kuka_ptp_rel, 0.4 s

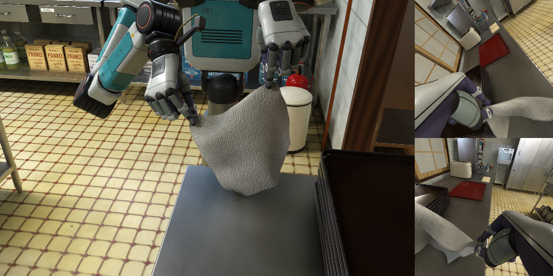R joints 40 23 -34 135 28 -103 78, 460 -19 967, 6 50 -87, 98 -20 -4, 0, tips 17 38 123, 21 55 121, 6 36 87, -9 31 78, -18 32 70. L joints 128 43 -108 126 79 -88 98, 469 132 1063, -6 2 -100, -95 -32 5, 0, tips 16 -39 122, 21 -55 121, 6 -34 79, -9 -30 71, -17 -31 63. Torso joints 359. Camera 1120 108 1321, -85 -12 -51, -14 99 0

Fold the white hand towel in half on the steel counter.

R: PTP_REL {A1 10.61, A2 7.24, A3 -1.77, A4 0.34, A5 22.35, A6 -3.22, A7 -0.61}
L: PTP_REL {A1 -1.27, A2 8.08, A3 1.84, A4 5.42, A5 5.09, A6 6.39, A7 -11.48}
L: GRIP(0.3)
SET_torso({t1 1.3})
